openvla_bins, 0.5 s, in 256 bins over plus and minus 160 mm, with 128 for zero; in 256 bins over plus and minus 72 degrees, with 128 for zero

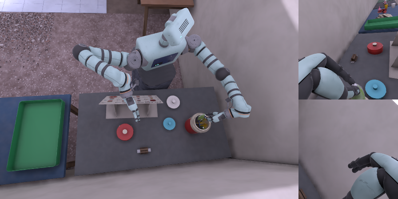R -78 75 793, 4 60 80, 40 72 -57, 81, tips 13 -10 103, 18 89 104, 3 90 105. L 367 105 930, -48 -6 88, 67 -67 32, 0, tips 13 -30 104, 13 -47 105, 5 -37 55. Base. Camera 1172, 10 -32 -94

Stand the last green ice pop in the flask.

128 128 128 128 128 128 255 128 128 128 128 128 128 128 128 128 122 147 184 126 128 128 0 128 127 127 128 129 127 128 128 127 128 128 128
